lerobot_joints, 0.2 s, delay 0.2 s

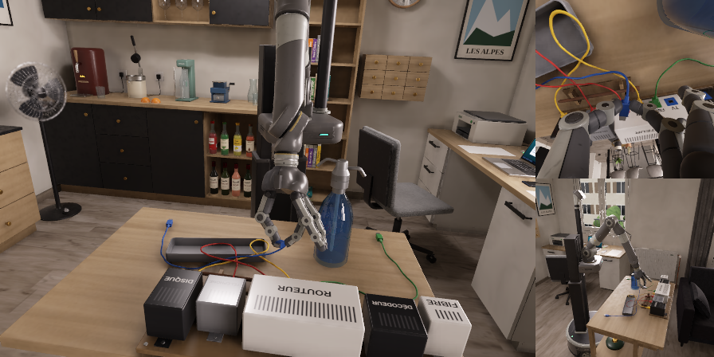R joints 22 34 5 120 -20 5 -58, 590 -165 925, 35 -10 -93, 53 84 11, 9, tips 0 -16 174, 30 96 176, 0 17 177, -30 105 172. Torso joints 834. Base. Camera 1278 -367 1354, -91 21 -36, 21 98 4
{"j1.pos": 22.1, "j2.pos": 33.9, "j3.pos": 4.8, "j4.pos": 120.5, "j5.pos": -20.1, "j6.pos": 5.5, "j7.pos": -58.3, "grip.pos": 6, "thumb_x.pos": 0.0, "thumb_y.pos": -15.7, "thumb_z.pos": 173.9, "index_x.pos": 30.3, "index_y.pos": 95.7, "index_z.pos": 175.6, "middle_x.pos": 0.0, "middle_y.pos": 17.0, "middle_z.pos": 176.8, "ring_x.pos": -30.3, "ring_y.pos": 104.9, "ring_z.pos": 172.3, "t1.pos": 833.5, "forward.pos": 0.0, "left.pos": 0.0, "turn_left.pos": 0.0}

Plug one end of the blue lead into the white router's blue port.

{"j1.pos": 23.4, "j2.pos": 48.4, "j3.pos": 17.1, "j4.pos": 96.9, "j5.pos": -28.2, "j6.pos": 35.5, "j7.pos": -82.5, "grip.pos": 0, "thumb_x.pos": 0.0, "thumb_y.pos": 20.5, "thumb_z.pos": 151.1, "index_x.pos": 30.3, "index_y.pos": 95.3, "index_z.pos": 175.8, "middle_x.pos": 0.0, "middle_y.pos": -38.6, "middle_z.pos": 136.3, "ring_x.pos": -30.3, "ring_y.pos": 108.1, "ring_z.pos": 170.1, "t1.pos": 834.6, "forward.pos": 0.2, "left.pos": 0.0, "turn_left.pos": 0.0}
